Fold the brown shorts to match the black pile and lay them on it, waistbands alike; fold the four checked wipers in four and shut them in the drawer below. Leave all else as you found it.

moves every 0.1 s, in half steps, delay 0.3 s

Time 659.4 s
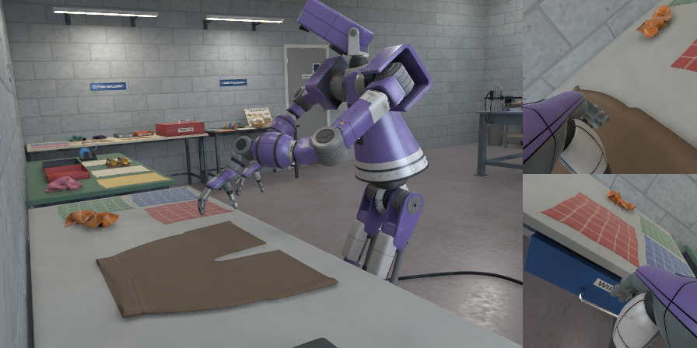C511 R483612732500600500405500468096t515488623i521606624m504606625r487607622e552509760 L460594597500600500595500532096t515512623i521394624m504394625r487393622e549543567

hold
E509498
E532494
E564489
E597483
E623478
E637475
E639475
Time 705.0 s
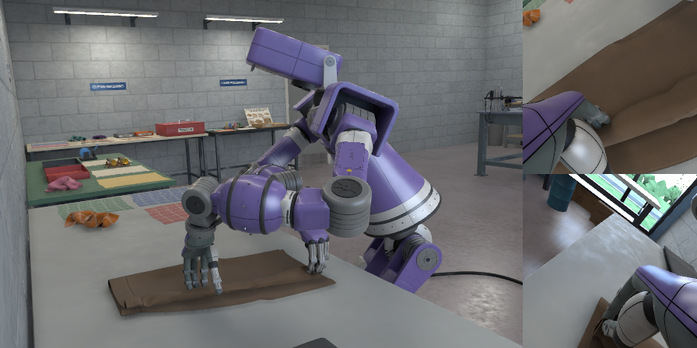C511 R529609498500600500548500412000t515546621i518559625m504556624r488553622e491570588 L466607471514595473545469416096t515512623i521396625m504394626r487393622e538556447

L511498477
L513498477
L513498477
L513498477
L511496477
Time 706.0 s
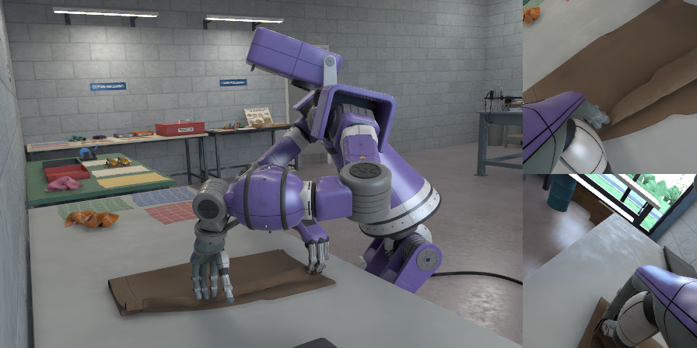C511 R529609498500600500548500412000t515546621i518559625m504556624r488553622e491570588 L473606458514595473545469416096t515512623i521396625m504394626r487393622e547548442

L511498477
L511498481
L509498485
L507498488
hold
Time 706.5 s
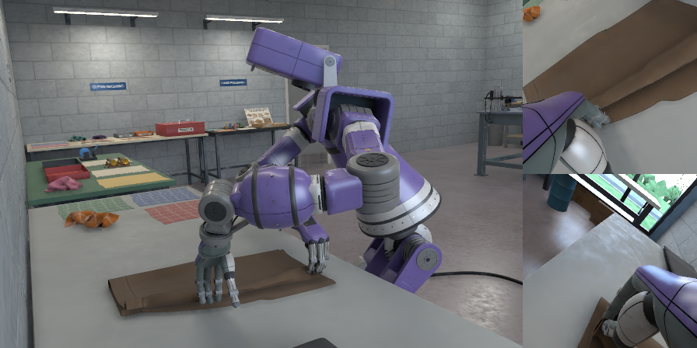C511 R529609498500600500548500412000t515546621i518559625m504556624r488553622e491570588 L476605452514595473545469416096t515512623i521396625m504394626r487393622e550543440

hold
hold
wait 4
R500500498496500498500t503517492i502483493m501494497r500501500
R500498498494500498500t502499500i502496498m501503500r499508500
R500498498494498498500t500490503i502500500m500504501r500507500
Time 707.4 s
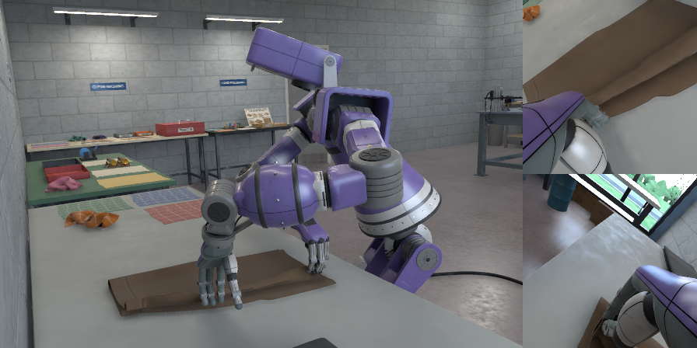C511 R529609498500600500548500412000t515546621i518559625m504556624r488553622e491570588 L477605451515595473545469416096t515512623i521396625m504394626r487393622e550542440

R500498498492498496500t499482504i501507500m500509501r500508499
R500498500492500496500t499486503i501504500m500504500r500503500
R498498502492500496500t500489501i501507500m500506500r500507500
R498498502490500495500t500498500i500501500m500501500r500503500
R496498502490500495500t500495499i500505500m500506500r500507500
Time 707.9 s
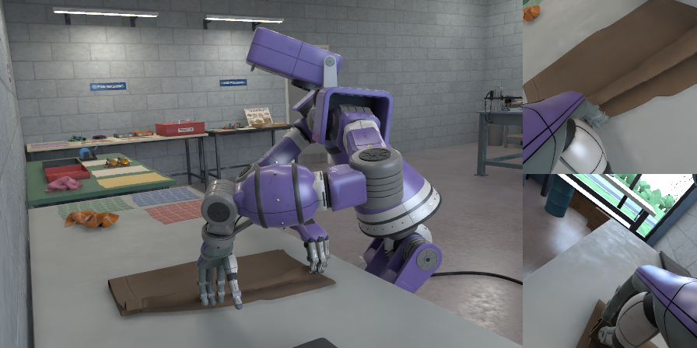C511 R529608498503600494548493413018t515531625i521564625m504563625r488562621e491572591 L477605451514595473545469416096t515512623i521396625m504394626r487393622e550542440

R496498502492500496500t500499500i500502500m500502500r500503500
R496498500492500496500t500494500i500507500m500507500r500507500
R494498502492500496500t500498500i500503500m500503500r500503500
R494498502492500496500t500493500i500507500m500507500r500507500
R494498502492500496500t500498500i500501500m500502500r500502500
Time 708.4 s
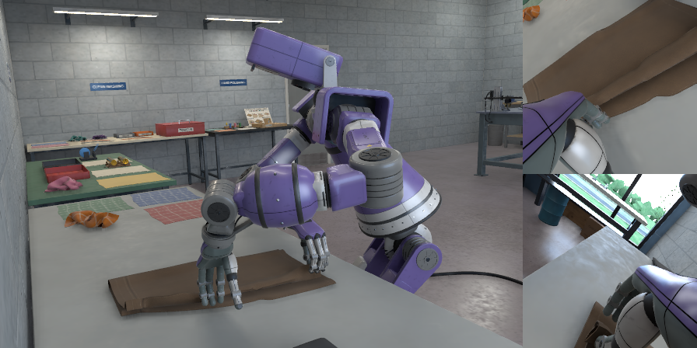C511 R528607498508599485548484414029t515525624i521569625m504569625r487570622e491574595 L477605451514595473545469416096t515512623i521396625m504394626r487393622e550542440

R492496503490500493500t500493500i500506500m500506500r500506500
R490496505490500495500t500498500i500502500m500502500r500502500
R488496505492500496500t500493500i500507500m500507500r500506500
R488498505492500496500t500498500i500502500m500502500r500502500
R486498505492500496500t500493500i500506500m500506500r500506500
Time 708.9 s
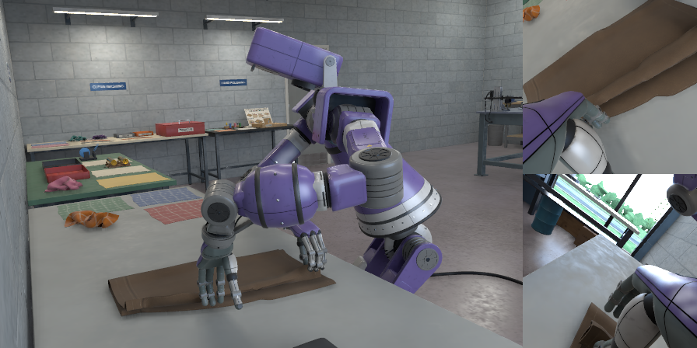C511 R526606498512597477547474415044t515518624i521576625m504577625r487577622e492576600 L477605451514595473545469416096t515512623i521396625m504394626r487393622e550542440

R484496507492500496500t501498500i500502500m500501500r500502500
R484496507492500496500t501493500i500506500m500506500r500507500
R486498505492500496500t500498500i500502500m500502500r500502500
R488498505494500496500t500494500i500505500m500506500r500505500
R492498503496500498500
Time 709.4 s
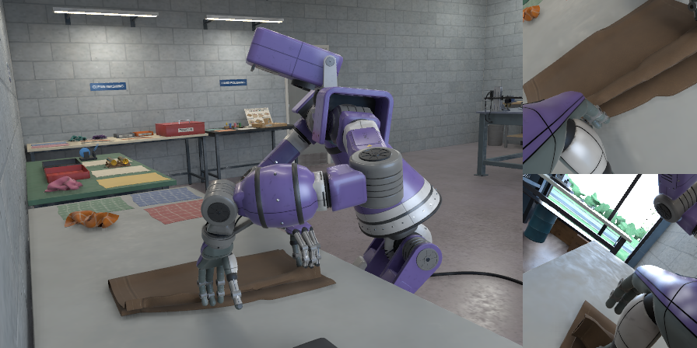C511 R522605500516594470546466418056t515511624i521583625m504583625r487583622e491576605 L477605451514595473545469416096t515512623i521396625m504394626r487393622e550542440

Rm500503500
R498500502
hold
hold
hold
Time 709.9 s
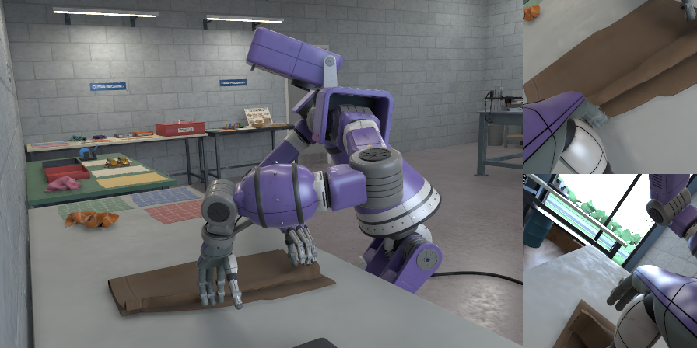C511 R520605500518593467545463419067t515506625i521588625m504588625r487588622e492577608 L477605451514595473545469416096t515512623i521396625m504394626r487393622e550542440

hold
hold
hold
R502500500
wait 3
R492502498
R482506497
R474508496
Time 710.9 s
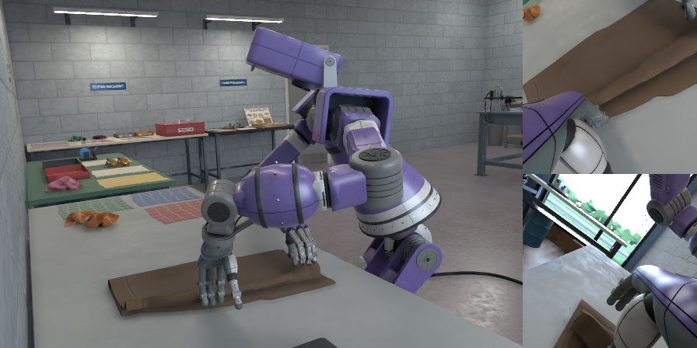C511 R521605500518593467545463419067t515505625i521588625m504588625r487588622e492577608 L477605451514595473545469416096t515512623i521396625m504394626r487393622e550542440

R472508496
R476508495
R480508495
R486508495
R496506494
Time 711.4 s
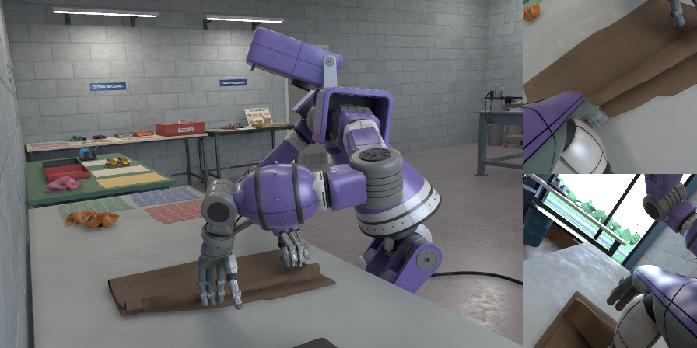C511 R515607499518593467545463419067t515505625i521588625m504588625r487588622e491576607 L477605451514595473545469416096t515512623i521396625m504394626r487393622e550542440

R505504486
R511502477
R514502475
R516502475
R513500477t500501500
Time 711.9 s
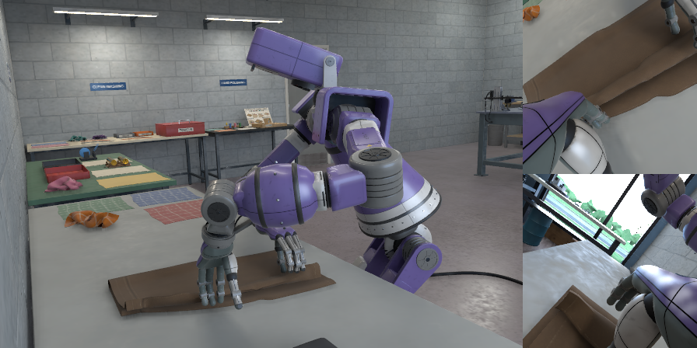C511 R514608496518593467545463419068t515505624i521588625m504588625r487588622e492576604 L477605451515595473545469416096t515512623i521396625m504394626r487393622e550542440

R513500477t500502500
R513500477
R513500477
R511502477
R513500477
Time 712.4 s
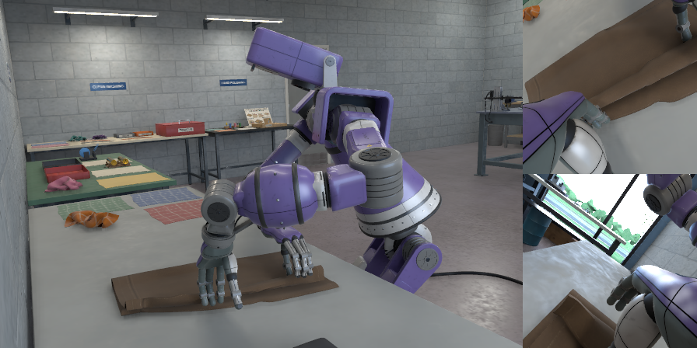C511 R518608490518593468545463419068t515505624i521588625m504588625r487588622e493577597 L477605451515595473545469416096t515512623i521396625m504394626r487393622e550542440

R513500477
R513500477
R511500477
R513500477
R513500477e505496478
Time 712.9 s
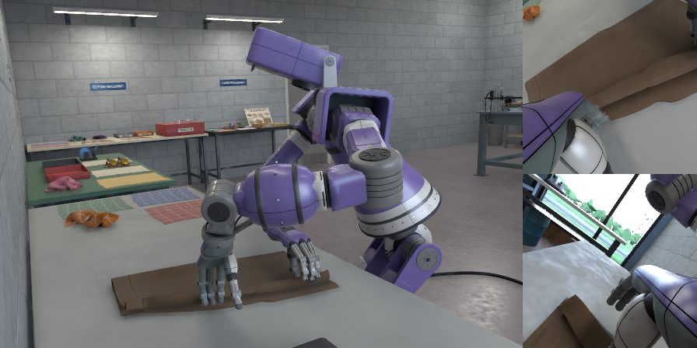C511 R521608483518593468545463419067t515505624i521588625m504588625r487588622e495577591 L477605451514595473545469416096t515512623i521396625m504394626r487393622e550542440

R513500477t501501500e505494478
R514500475e507496478
R513500477
R513500477t500501500
R511500477
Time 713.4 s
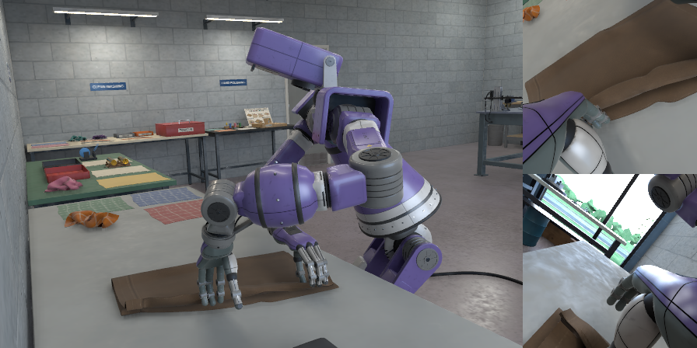C511 R525608477518593467545463419067t515506624i521588625m504588625r487588622e497575584 L477605451514595473545469416096t515512623i521396625m504394626r487393622e550542440

R511500477
R511500481
R509500485
R507500488
hold
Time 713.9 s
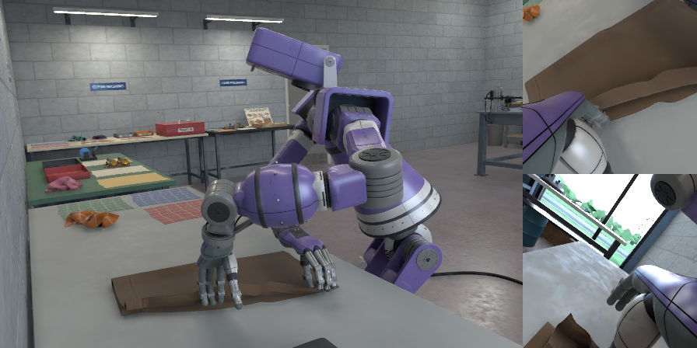C511 R528608471518593468545463419067t515506624i521588625m504588625r487588622e500575578 L477605451514595473545469416096t515512623i521396625m504394626r487393622e550542440

hold
Rt501500500
hold
R500498498t500499500
R500484494
R499466490500502498500
R493450492502504500500
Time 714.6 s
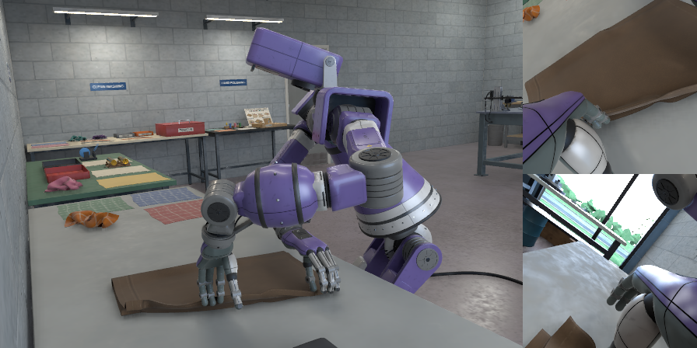C511 R529608469518593467545463419067t515506624i521588625m504588625r487588622e501574577 L477605451514595473545469416096t515512623i521396625m504394626r487393622e550542440

R482440497504508502500t500501500r500498500e474466494
R463434512508514502500t500506500i500497500m500499500r500494500e449446507
R446436529510518505500t500502500i500498500m500498500r500498500e435430522
R435446538512518505500t500505500i500497500e432422532
R431460544512518505500t500499500i500499500m500498500e445436539
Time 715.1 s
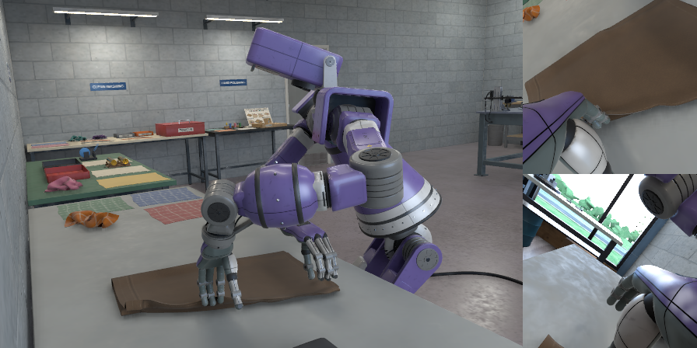C511 R526596468516594469541465416067t515506624i521588625m504588625r487587622e494566576 L477605451514595473545469416096t515512623i521396625m504394626r487393622e550542440

R435480544510520501500e463470544
R435490544506524498500e469478548
R437496546506524496500e475484553
R435494550506524498500t500501500m500499500e477484555
R435498550506526498500e479482555
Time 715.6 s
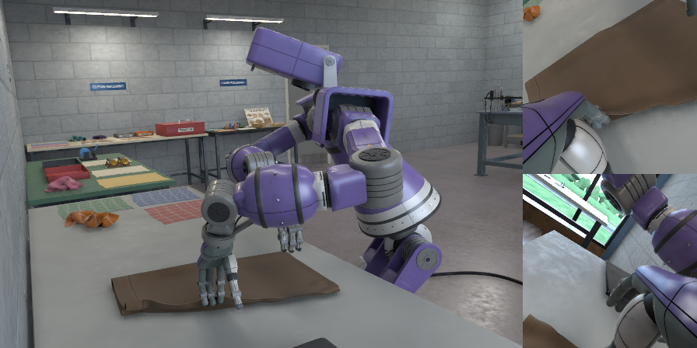C511 R508586479508597476525474407061t515509624i521585625m504585625r487586622e481553587 L477605451514595473545469416096t515512623i521396625m504394626r487393622e550542440

R433498552506526496500i500499500r500499500e480484557
R434496554504524496500e486490557
R432496558506526498500
R432498558506526498500
R434500558506524496500m500499500
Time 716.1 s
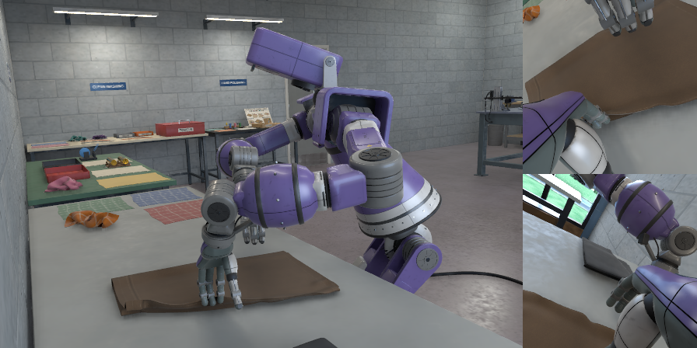C511 R490585493505598479501479402060t515509624i521584625m504585625r487585622e475549602 L477605451514595473545469416096t515512623i521396625m504394626r487393622e550542440

R434500560506524496500
R432498562504524498500
R430500564506526498500
R432500562506526496500t500501500r500499500
R434498560506526496500i500499500e501482544
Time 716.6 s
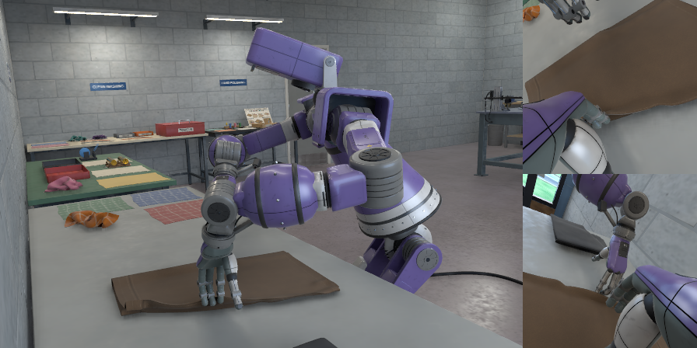C511 R472584510503598483478484404060t515509624i521584625m504584625r487585622e475548618 L477605451514595473545469416096t515512623i521396625m504394626r487393622e550542440

R434500562506526498500r500499500
R434500562506526498500m500499500
R436502560504526496500t500501500r500499500
R438502560502528496500
R438502562502528496500r500499500
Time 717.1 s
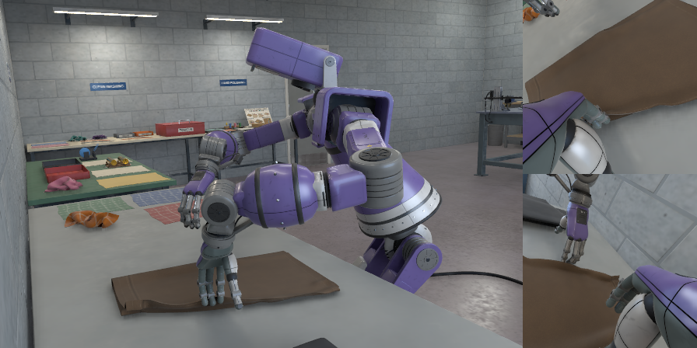C511 R453584527502599487454489412058t515510624i521583625m504584625r487584622e476545630 L477605451514595473545469416096t515512623i521396625m504394626r487393622e550542440

R438504562500530496500t500501500i500499500m500499500
R440508560500530496500r500499500
R440510562500530496500t500505500i500497500m500498500e508494527
R440510562500530496500t500501500i500499500m500499500r500499500
R440512562500530496500
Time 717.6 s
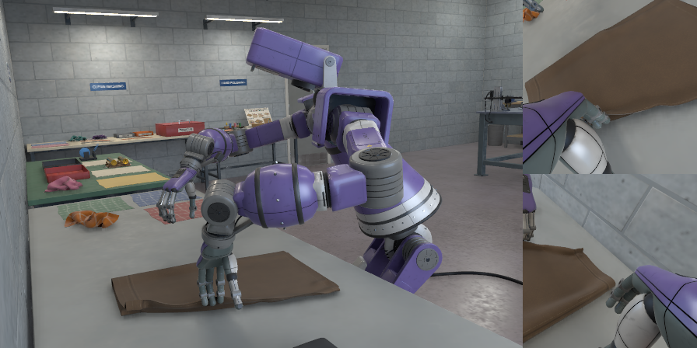C511 R436585544503599488432493427057t515511624i521583625m504583625r487583622e478544639 L477605451514595473545469416096t515512623i521396625m504394626r487393622e550542440

R440514562500530494500t500499500r500499500
R440514564500532496500
R442514564500530496500t500501500i500499500m500499500
R448514559500528496500
R450514555502526496500
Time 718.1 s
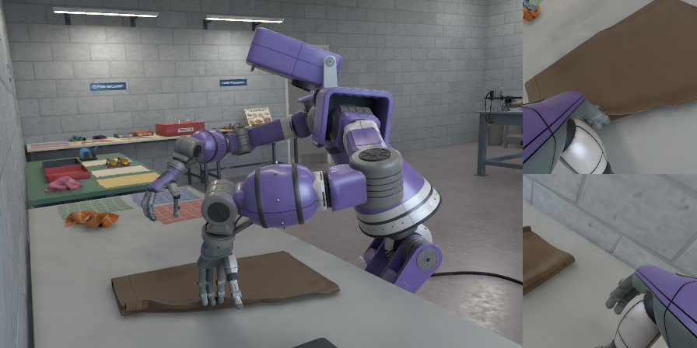C511 R420588561504599487414497449054t515513624i521581625m504581626r487582622e480544643 L477605451514595473545469416096t515512623i521396625m504394626r487393622e550542440

R461512544502520498500
R472508530500516500500e498496500
R485504517e498494502
R496500506500502500500
hold
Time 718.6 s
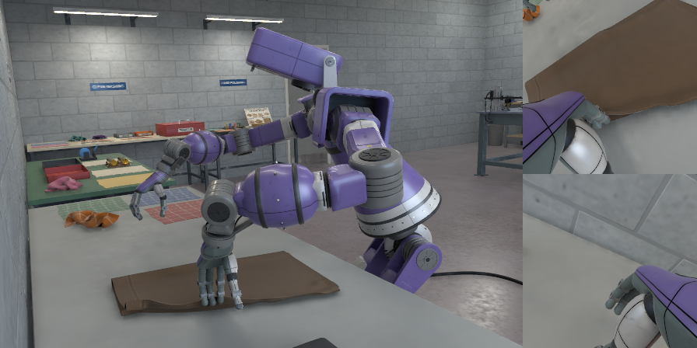C511 R407591575505599486404500471052t515513624i521580625m504581626r487582622e480544644 L477605451514595473545469416096t515512623i521396625m504394626r487393622e550542440

hold
L507498484t500499500r500501500
L516496469502498500500t500498501i500499500m500502500r500502500
L521494459504498500500
L519490457504498502500t500497501i500502500r500502500
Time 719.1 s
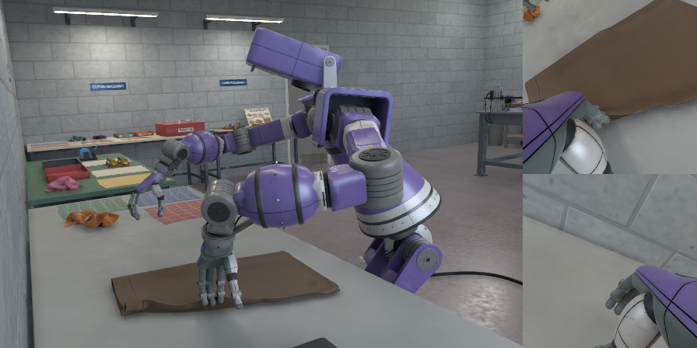C511 R406592577504599486404500473052t515513624i521580625m504581626r487582622e480544644 L478605449514595473545469416096t515512623i521396625m504394626r487393622e551541440

L508484470504490504500t500495502i500502501m500499500r500506500
L497478492506482504500t500490502i500505501m500501500r500504500
L484470505506476504500t500498500i500502500m500504499
L475466508506472504500t500500499i500503500m500504500r500502500e496476498
L467464512506470504500m500505500
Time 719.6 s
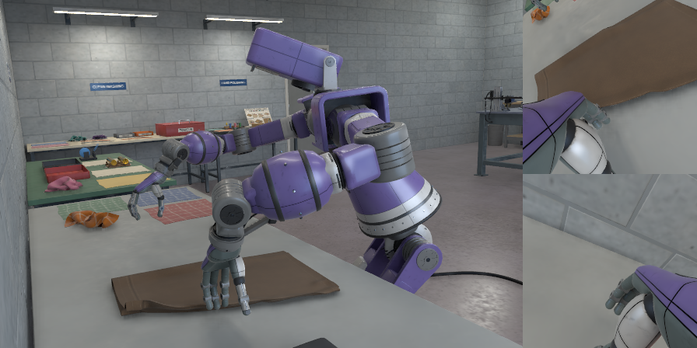C511 R406592577504599486404500473052t515513624i521580625m504581626r487582622e480544644 L480601442514597478552474419092t515504625i521399625m504396626r487400622e553526438

L463464514506470504500t500495501i500504501m500501501r500503500e504530502
L461470516506470504500t500498500i500502500m500502500e498542502
L461478516506470504500t500496501i500501500r500503500
L463488516506472504500t500486501i500506501m500505500
L465498516504472504500t500498500i500503500m500503500r500504500
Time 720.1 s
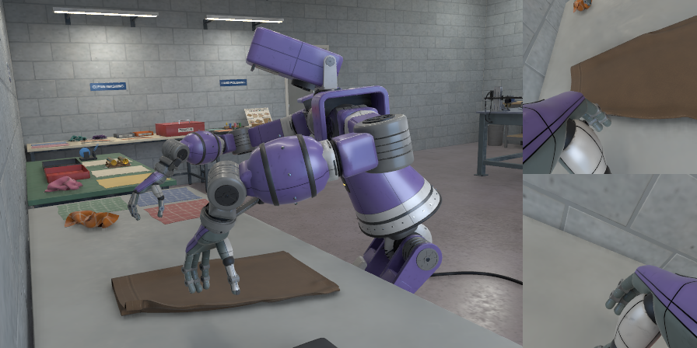C511 R406592577504599486404500473052t515513624i521580625m504581626r487582622e480544644 L472592445515598487574480435084t515501625i521404626m504401626r487403622e553529438

L465500514504472506500m500505500
L467500514506472506500t500503499i500500499m500504500r500504500
L467502516506470506500t500501500m500500499
L467502516506470506500t500493500i500504500m500502500r500503500
L465500516506472506500t500501499i500501500m500502500
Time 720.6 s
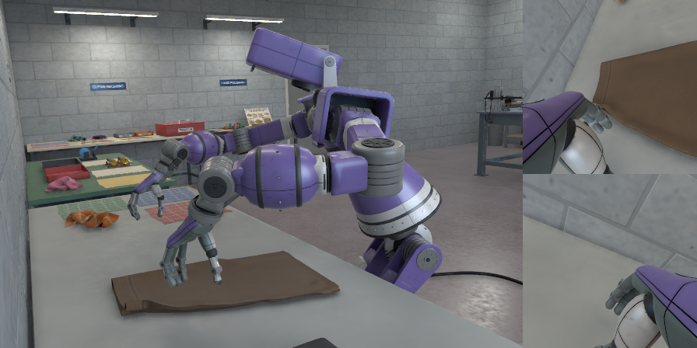C511 R406592577504599486404500473052t515513624i521580625m504581626r487582622e480544644 L462591450513599496589486457075t515498625i521407626m504407626r487408622e550538439

L465502516506472504500t500499499i500504500m500505500r500503500
L467502516506472504500i500501500m500501500
L465502518506470506500t500489500i500506500m500503500r500504500
L465502520504470506500t500498500i500501500r500502500
L465504520504472506500t500496500i500504500m500505500r500504500
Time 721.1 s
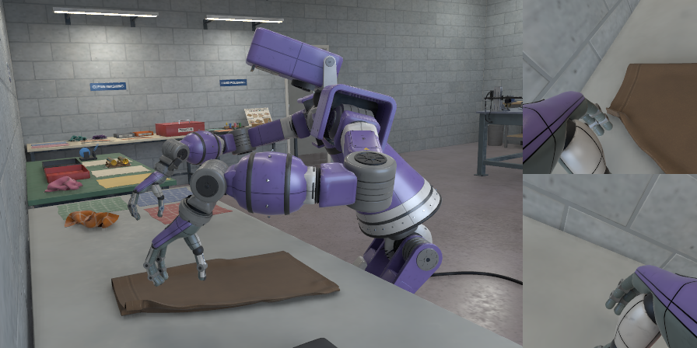C511 R406592577504599486404500473052t515513624i521580625m504581626r487582622e480544644 L453591454509600504598492482069t515495624i521411626m504411625r487412622e546545441

L463506520506472504500i500503500m500505500
L465504518506472504500t500494500m500501500r500504500
L465506518506472506500t500499500m500502500r500502500
L469506518504476506500t500497500i500502500r500502500
L475506514504480504500t501490499i500507499m500505499
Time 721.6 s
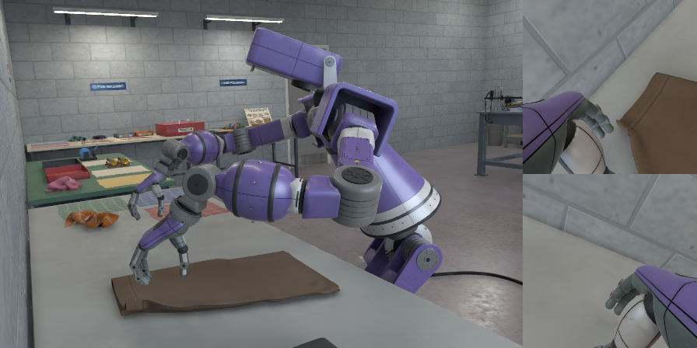C511 R406592577504599486404500473052t515513624i521580625m504581626r487582622e480544644 L443592460502599511600497509057t515488624i521417626m504416625r487417622e539553445

L481504511502486502500t500501500i500500499m500501500
L490502505t500503500i501500500m500502500
L498500502500498500500i500499500
hold
hold
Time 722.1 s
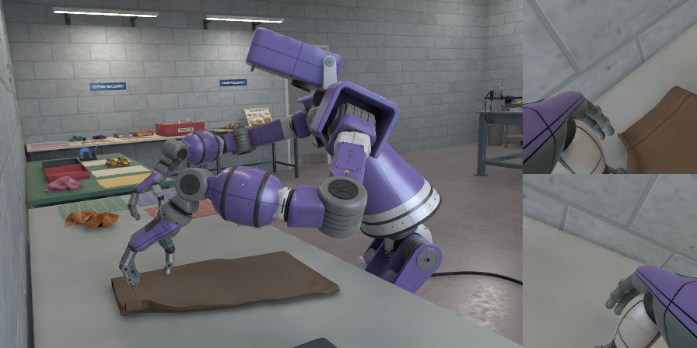C511 R406592577504599486404500473052t515513624i521580625m504581626r487582622e480544644 L436593463497599513597500525051t515485624i521419625m504419625r487419622e534558448

hold
hold
hold
L500502498
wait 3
L500500502
L498500504 B500501502
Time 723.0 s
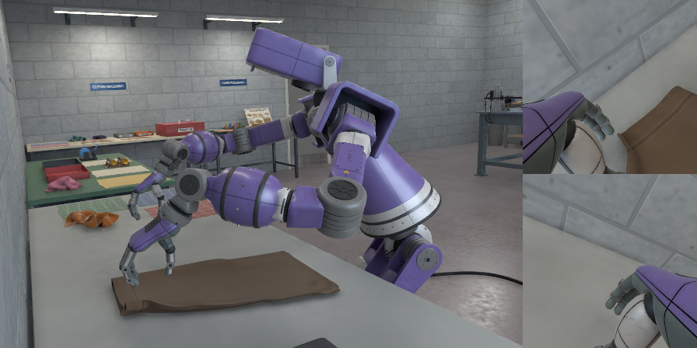C511 R406592577504599486404500473052t515513624i521580625m504581626r487582622e480544644 L436593463497599513597500525052t515487624i521420625m504420625r487419622e535558448

L496500508500502500500 B500501504
L491500511 B500500506
L489500515500504500500 B501500508
L489500519500504500500 B501500510
L486500521500504500500 B501500512
L484500527500506500500 B501500513
L481500530500506500500 B501500515
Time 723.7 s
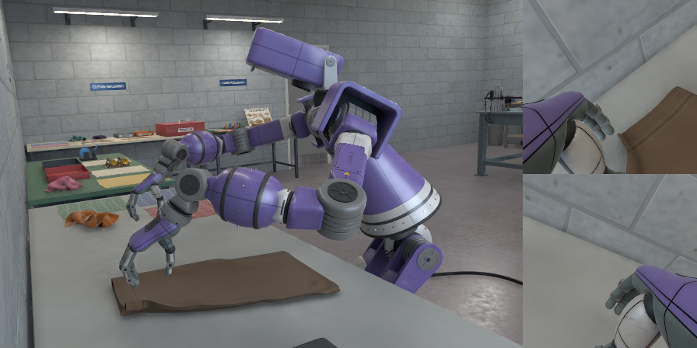C511 R406592573504599486404500471052t515513624i521580625m504581626r487582622e478544642 L436593463497599513597500525052t515487624i521420625m504420625r487419622e534559449

L478500532500506500500 B502500516
L478500534500508500500 B502501518
L477500537500508500500 B502501519
L476500537500508500500 B502500520
L475498541500508502500 B502500521
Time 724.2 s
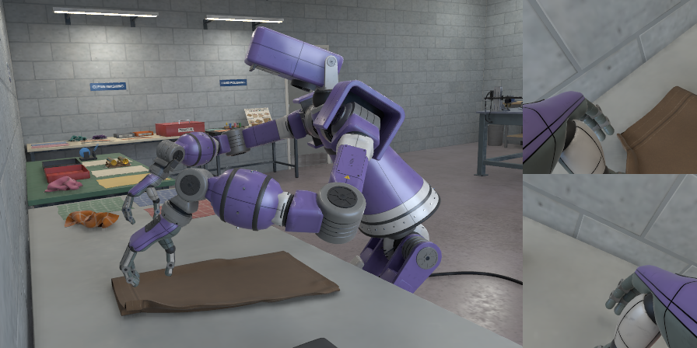C511 R405592564505599487406500466052t515513624i521580625m504581626r487582622e473544636 L436593464497599513597499525052t515487624i521420625m504420625r487419622e534562450

L474500544500508500500 B501501522
L471502543500510500500 B502501523
L472500543500510500500 B502500523
L471500547500510500500 B502500524
L469500548500508500500 B502501524
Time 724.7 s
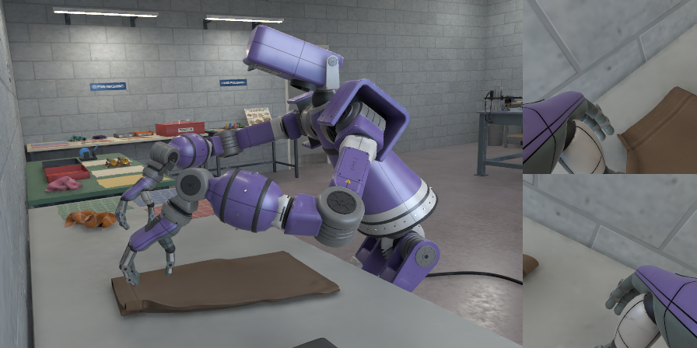C511 R404592550506599487409500458052t515513624i521580625m504581626r487582622e467544628 L437593463497599513597499526052t515487624i521420625m504420625r487419622e534564452

L471500546500508500500 B502501524
L473500544499510502500 B502500524
L474500544500510500500 B502500523
L472498546500510500500 B502500523
L472500543500508500500 B502501523
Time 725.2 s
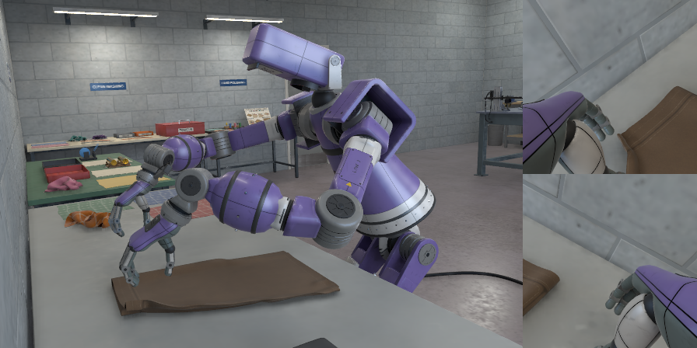C511 R405592535508599488413500450052t515513624i521580625m504581626r487582622e460544618 L437593463497599513597499526052t515487624i521420625m504420625r487419622e534566454

L473500539500508500500 B502501522
L475500537500508500500 B502501520
L476500538500508500500e478496512 B502500519
L478500536501508503500e480496511 B502500518
L481500533502506501500 B501500517
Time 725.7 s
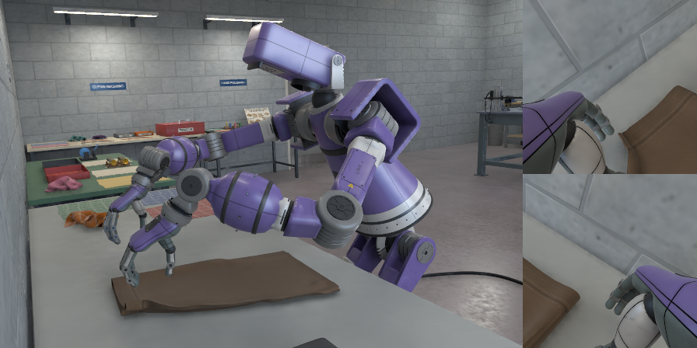C511 R407592520509599488418500443052t515513624i521580625m504581626r487582622e455544608 L437593463497599513597499526052t515487624i521420625m504420625r487419622e533566456

L482500529500506500500 B501500516
L483500525500506500500 B501500514
L484500523500504500500 B501500512
L488500519500504500500 B501501510
L490500515 B501501508
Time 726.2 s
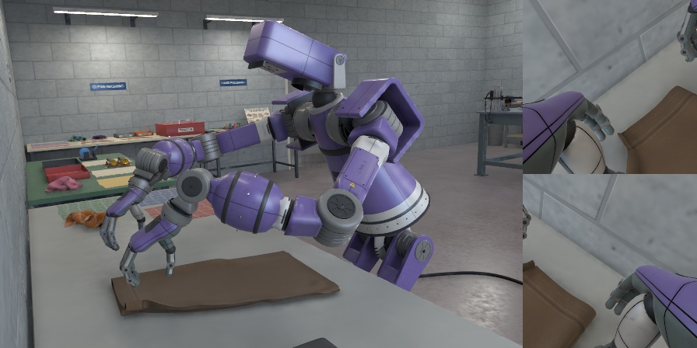C511 R410592510509599489422500438052t515513624i521580625m504581626r487582622e452544600 L437593463497599513597500526052t515487624i521420625m504420625r487419622e534565457

L493500510500502500500 B501500506
L495500509 B501500505
hold
L499500502
hold
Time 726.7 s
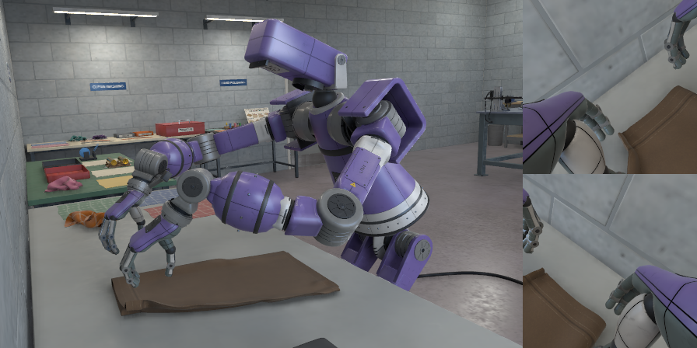C511 R411592504510599489424500435052t515513624i521580625m504581626r487582622e450543597 L437593463497599514597499526052t515487624i521420625m504420625r487419622e534565457

hold
L494502506
L490506515
R500502500500502500500 L484510521
R498504499 L479512525
